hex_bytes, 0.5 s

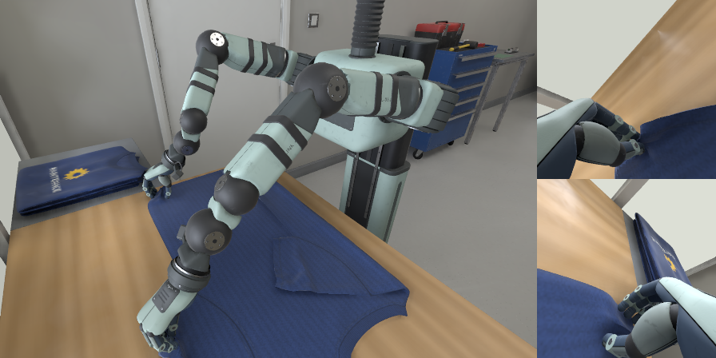R -327 503 727, -5 100 1, -100 -5 8, 31, tips 12 16 104, 17 59 105, 4 60 105, -10 61 102. L -169 480 283, 0 100 -1, 72 1 69, 0, tips 13 -31 105, 18 -42 105, 4 -39 106, -11 -38 102. Base. Camera 517, 0 52 85, 100 0 0

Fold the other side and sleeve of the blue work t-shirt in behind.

8047DF800800800800C487FF8198007FF7C0802801790801800783801800800800800800800FFF800800800800800800800800800800800800800800800
